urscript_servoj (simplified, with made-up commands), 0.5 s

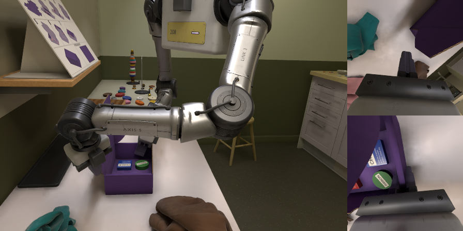R joints -16 8 -44 108 -25 -87 78, 241 -67 36, 29 -19 -94, -55 -84 0, 9. L joints 40 26 -52 80 67 -91 -43, 503 140 154, -24 -28 -93, -96 -9 28, 0. Torso joints 492. Base. Camera 703 710 507, -60 -73 -33, -78 62 4
right: servoj([-0.2785, 0.1354, -0.7680, 1.8813, -0.4425, -1.5106, 1.3600])
right: rq_move(230)
left: servoj([0.6898, 0.4498, -0.9052, 1.3997, 1.1677, -1.5921, -0.7573])
left: rq_move(255)
set_torso([0.492])
set_base([0.000, 0.000, 0.0000])

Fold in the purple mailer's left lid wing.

right: servoj([-0.3169, 0.1151, -0.8030, 1.8775, -0.4991, -1.5096, 1.3901])
right: rq_move(233)
left: servoj([0.6400, 0.5131, -0.8939, 1.5005, 1.1744, -1.5907, -0.7304])
